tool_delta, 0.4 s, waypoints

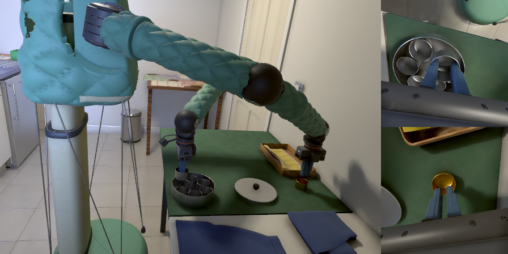R 553 569 1033, 0 100 0, 99 0 14, 10. L 17 554 939, 0 100 0, -14 0 99, 23. Base. Camera 646, 3 36 93, 100 -9 0

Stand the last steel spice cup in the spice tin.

R500500500500500500501 L500500511500500500508
